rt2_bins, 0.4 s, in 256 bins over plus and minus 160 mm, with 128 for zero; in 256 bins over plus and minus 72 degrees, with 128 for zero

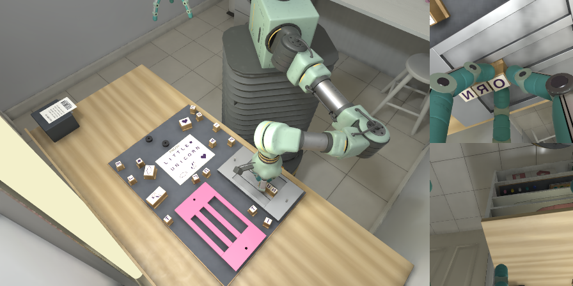R 423 -158 237, 0 0 -100, 0 100 0, 142, tips 0 -82 147, 71 41 147, -71 41 147. L 184 566 58, -2 1 -100, 65 -76 -2, 16, tips 0 14 146, 15 -8 147, -15 -8 147. Base. Camera 383 967 882, -6 -57 -82, -99 13 -1

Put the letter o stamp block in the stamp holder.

0 128 128 128 128 128 128 0 128 128 128 128 128 128 128 128 128 127 128 127 128 128 128 253 128 128 128 128 128 128 128 128 128 128 128 128
